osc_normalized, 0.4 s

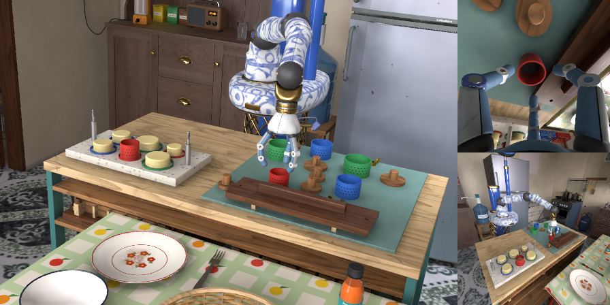R 644 309 84, 10 3 -99, 99 -4 10, 72, tips 0 -44 146, 38 22 147, -38 22 147. Base. Camera 2034 784 698, -84 -39 -38, -44 90 6

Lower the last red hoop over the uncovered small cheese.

[-0.008, -0.007, -0.165, 0.000, 0.000, 0.014, -0.01, 0.000, 0.000, 0.000, 0.000, 0.000, 0.000, 0.000, 0.000, 0.000, 0.000, 0.000, 0.000]
